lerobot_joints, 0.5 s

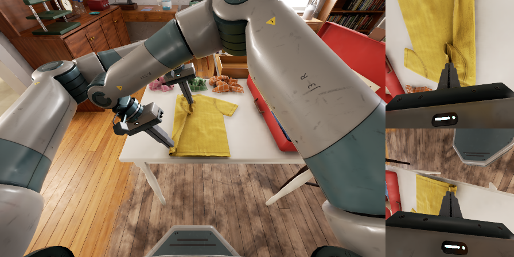R joints 114 -16 -114 91 -61 91 -85, 444 85 44, 0 -50 -86, 0 86 -50, 2. L joints 89 19 -85 75 98 -80 55, 706 12 38, 0 -31 -95, 0 95 -31, 2. Torso joints 531. Base. Head 0 48. Camera 135 2 474, 67 0 -75, 0 -100 0
{"right_j1.pos": 114.2, "right_j2.pos": -16.3, "right_j3.pos": -113.5, "right_j4.pos": 91.5, "right_j5.pos": -61.4, "right_j6.pos": 91.3, "right_j7.pos": -84.5, "right_grip.pos": 2, "left_j1.pos": 89.1, "left_j2.pos": 19.1, "left_j3.pos": -84.7, "left_j4.pos": 75.1, "left_j5.pos": 97.6, "left_j6.pos": -79.8, "left_j7.pos": 55.1, "left_grip.pos": 2, "t1.pos": 530.7, "forward.pos": 0.0, "left.pos": 0.0, "turn_left.pos": 0.0, "pan.pos": 0.0, "tilt.pos": 48.0}

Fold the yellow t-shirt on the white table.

{"right_j1.pos": 115.5, "right_j2.pos": -5.6, "right_j3.pos": -108.0, "right_j4.pos": 102.2, "right_j5.pos": -65.7, "right_j6.pos": 79.0, "right_j7.pos": -81.7, "right_grip.pos": 1, "left_j1.pos": 92.7, "left_j2.pos": 13.2, "left_j3.pos": -88.0, "left_j4.pos": 70.8, "left_j5.pos": 96.1, "left_j6.pos": -85.9, "left_j7.pos": 57.9, "left_grip.pos": 0, "t1.pos": 533.8, "forward.pos": 0.0, "left.pos": 0.0, "turn_left.pos": 0.0, "pan.pos": -0.1, "tilt.pos": 48.0}
